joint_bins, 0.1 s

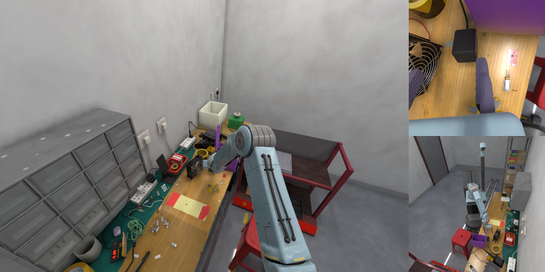R joints -4 56 14 98 59 -27 141, 711 117 857, 66 -4 -75, -6 -100 -1, 72. Torso joints 554. Base. Camera 28 185 1558, 82 0 -58, 0 -100 0

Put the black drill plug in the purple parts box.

130 132 132 127 122 120 135 255 128 128 128 128
